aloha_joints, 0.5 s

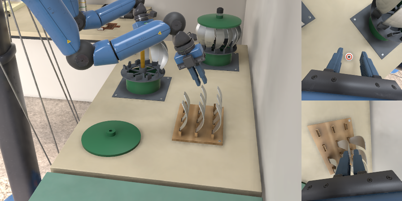R joints -11 19 92 -10 -86 112, 628 -149 161, 43 -10 -90, 88 -19 44, 13. L joints 32 5 98 31 -103 95, 461 325 102, 24 -44 -86, -87 -50 1, 46. Torso joints 803. Base. Camera 424 -1307 750, 2 87 -50, 100 -3 -1
[0.566, 0.088, 1.715, 0.541, -1.799, 1.652, 0.49, -0.193, 0.324, 1.606, -0.178, -1.509, 1.953, 0.14, 0.803, 0.000, 0.000, 0.000]

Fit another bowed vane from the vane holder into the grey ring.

[0.566, 0.087, 1.716, 0.541, -1.799, 1.652, 0.49, -0.185, 0.323, 1.519, -0.177, -1.421, 1.961, 0.14, 0.803, 0.000, 0.000, 0.000]
